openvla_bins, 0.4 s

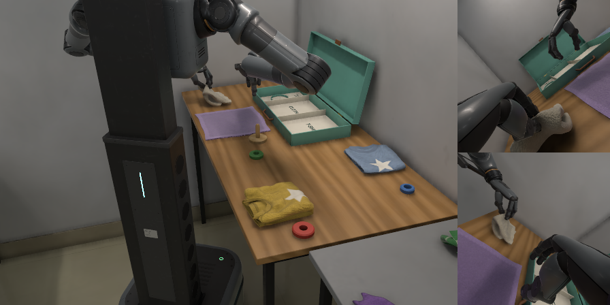R 95 -256 1693, 4 78 63, -12 -62 77, 51, tips 17 13 123, 27 80 125, 6 81 124, -16 81 121. L -93 -291 1867, 49 72 49, -85 52 9, 3, tips 15 -33 124, 24 -53 126, 6 -54 127, -13 -48 121. Base. Camera 725, -5 -87 -48

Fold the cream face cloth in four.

128 128 128 128 128 128 136 128 128 128 128 128 128 128 128 128 128 128 128 118 138 130 133 141 102 0 128 128 128 128 128 128 128 128 128 128 128 128 128 128 128
